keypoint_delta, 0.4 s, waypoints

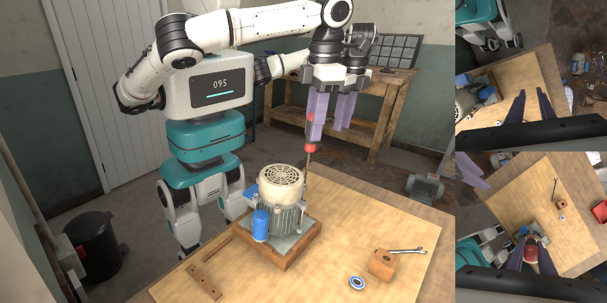R 201 266 561, 0 100 -1, 4 -1 -100, 29. L 352 327 738, 0 100 0, 83 0 56, 30. Base. Camera 597, -1 49 87, 100 2 0

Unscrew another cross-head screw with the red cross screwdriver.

R499501500487500465515500537 L500500500
